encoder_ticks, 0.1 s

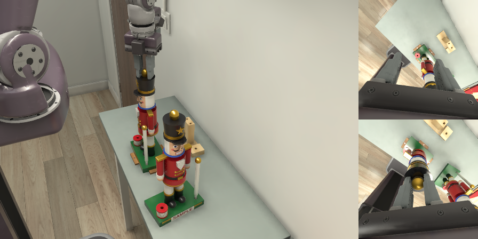R joints -32 21 26 100 0 33 164, 380 10 336, 0 0 -100, 74 -67 0, 25. L joints -4 20 23 100 -1 37 -136, 441 164 360, 1 1 -100, 64 -77 0, 67. Torso joints 934. Base. Camera 116 -797 780, 34 73 -59, 91 -42 1
1684,2286,2349,3180,2046,2421,3919,25,2001,2276,2308,3186,2040,2465,506,67,934,0,0,2048

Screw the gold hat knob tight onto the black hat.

1684,2286,2348,3180,2046,2422,3919,48,2001,2276,2308,3186,2040,2465,506,67,934,0,0,2048
